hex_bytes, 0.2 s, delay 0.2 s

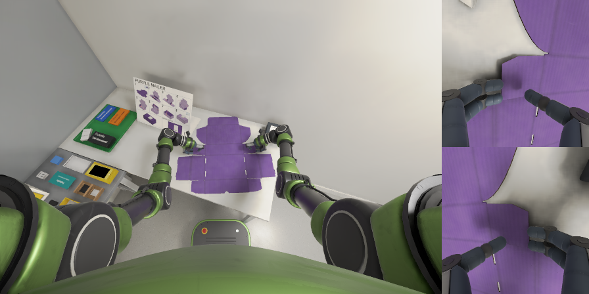R 204 886 493, -27 96 8, 96 27 5, 31, tips 0 -22 129, 12 26 133, -12 26 132. L -157 887 478, 26 96 9, 96 -26 1, 31, tips 0 22 129, 12 -26 133, -12 -26 132. Base. Head 0 60. Camera 905, 0 87 50, 100 0 0

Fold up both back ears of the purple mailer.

8137127658017B4802D5D8008008008007E67F28007EB7F58108FD76F8067D07F2D4D8008008008008227EA80081D7ED800800800800800
